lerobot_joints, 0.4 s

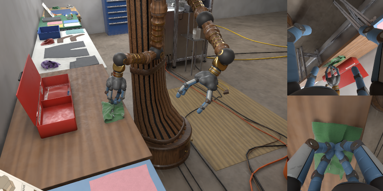R joints 68 -21 32 125 3 -96 -99, -73 -590 885, -16 -17 -97, 99 3 -16, 4, tips 0 -13 175, 12 0 174, 1 10 175, -10 -3 174. L joints -49 60 -34 26 65 -74 -170, 406 -546 990, -44 -39 -81, 70 -72 -2, 160, tips 0 89 179, 90 0 179, 0 -90 179, -90 0 179. Torso joints 530. Base. Camera 643 -1505 1599, -41 76 -51, 89 46 -3
{"right_j1.pos": 68.1, "right_j2.pos": -20.6, "right_j3.pos": 32.1, "right_j4.pos": 125.3, "right_j5.pos": 3.3, "right_j6.pos": -96.2, "right_j7.pos": -99.0, "right_grip.pos": 2, "right_thumb_x.pos": 0.0, "right_thumb_y.pos": -13.4, "right_thumb_z.pos": 175.4, "right_index_x.pos": 11.8, "right_index_y.pos": 0.4, "right_index_z.pos": 174.3, "right_middle_x.pos": 1.1, "right_middle_y.pos": 10.4, "right_middle_z.pos": 174.5, "right_ring_x.pos": -10.2, "right_ring_y.pos": -3.4, "right_ring_z.pos": 174.1, "left_j1.pos": -49.1, "left_j2.pos": 60.0, "left_j3.pos": -33.7, "left_j4.pos": 25.7, "left_j5.pos": 65.1, "left_j6.pos": -74.4, "left_j7.pos": -170.0, "left_grip.pos": 82, "left_thumb_x.pos": 0.0, "left_thumb_y.pos": 89.4, "left_thumb_z.pos": 178.5, "left_index_x.pos": 89.6, "left_index_y.pos": 0.1, "left_index_z.pos": 178.9, "left_middle_x.pos": 0.0, "left_middle_y.pos": -89.9, "left_middle_z.pos": 178.7, "left_ring_x.pos": -90.1, "left_ring_y.pos": 0.0, "left_ring_z.pos": 179.1, "t1.pos": 530.5, "forward.pos": 0.0, "left.pos": 0.0, "turn_left.pos": 0.0}

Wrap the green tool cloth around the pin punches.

{"right_j1.pos": 67.8, "right_j2.pos": -21.2, "right_j3.pos": 31.5, "right_j4.pos": 124.6, "right_j5.pos": 2.9, "right_j6.pos": -94.8, "right_j7.pos": -98.4, "right_grip.pos": 0, "right_thumb_x.pos": 0.0, "right_thumb_y.pos": -5.4, "right_thumb_z.pos": 170.0, "right_index_x.pos": -2.2, "right_index_y.pos": 0.4, "right_index_z.pos": 165.9, "right_middle_x.pos": 0.2, "right_middle_y.pos": -3.7, "right_middle_z.pos": 165.9, "right_ring_x.pos": 2.9, "right_ring_y.pos": -0.3, "right_ring_z.pos": 165.6, "left_j1.pos": -49.2, "left_j2.pos": 60.0, "left_j3.pos": -33.7, "left_j4.pos": 25.6, "left_j5.pos": 65.1, "left_j6.pos": -74.4, "left_j7.pos": -170.0, "left_grip.pos": 82, "left_thumb_x.pos": 0.0, "left_thumb_y.pos": 89.6, "left_thumb_z.pos": 178.5, "left_index_x.pos": 90.2, "left_index_y.pos": 0.1, "left_index_z.pos": 178.4, "left_middle_x.pos": 0.0, "left_middle_y.pos": -89.4, "left_middle_z.pos": 178.5, "left_ring_x.pos": -90.2, "left_ring_y.pos": 0.0, "left_ring_z.pos": 178.5, "t1.pos": 530.5, "forward.pos": 0.0, "left.pos": 0.0, "turn_left.pos": 0.0}
